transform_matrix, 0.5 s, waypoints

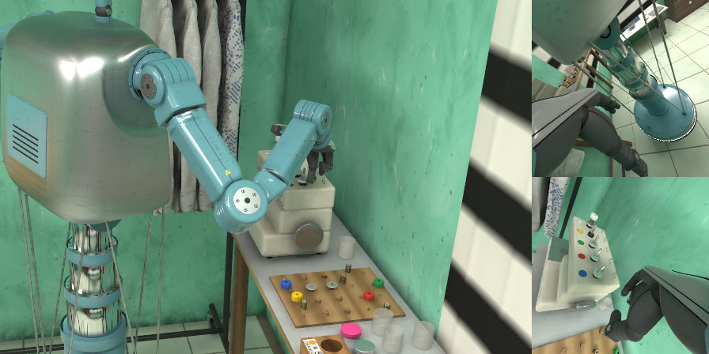R 410 -361 1012, 1 1 -100, 95 32 1, 19, tips 16 23 107, 17 70 107, 7 44 74. L 127 262 829, 0 9 -100, 8 99 9, 96, tips 15 12 123, 21 -106 124, 4 -106 125. Base. Camera -889 -1500 1752, 64 65 -40, 73 -68 6
right matrix: -0.320 0.947 0.005 0.410 0.947 0.320 0.005 -0.361 0.003 0.007 -1.000 1.012; gripper: 0.019; thumb: 0.016 0.023 0.107; index: 0.017 0.070 0.107; middle: 0.007 0.044 0.074
left matrix: -0.997 0.081 -0.005 0.127 0.080 0.993 0.089 0.262 0.012 0.089 -0.996 0.829; gripper: 0.096; thumb: 0.015 0.012 0.123; index: 0.021 -0.106 0.124; middle: 0.004 -0.106 0.125
base: 0.000 0.000 0.000

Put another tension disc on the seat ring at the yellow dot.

right matrix: -0.509 0.861 0.005 0.346 0.861 0.509 0.004 -0.442 0.000 0.006 -1.000 0.832; gripper: 0.018; index: 0.016 0.071 0.108
left matrix: -0.997 0.080 -0.005 0.128 0.080 0.993 0.090 0.262 0.012 0.089 -0.996 0.828
